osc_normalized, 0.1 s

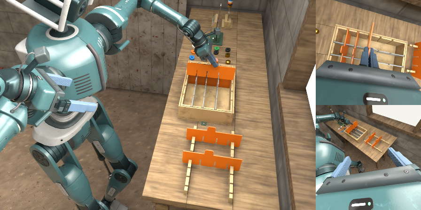R 273 -244 542, 36 73 -58, 90 -43 1, 110. L 401 531 179, 57 15 -81, 25 -97 0, 3. Base. Camera 694 -680 1031, -32 67 -67, 90 44 0

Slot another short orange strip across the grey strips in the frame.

[0.000, 0.000, 0.000, 0.000, 0.000, 0.000, -1.00, 0.000, 0.000, 0.000, 0.000, 0.000, 0.000, 1.00, 0.000, 0.000, 0.000]
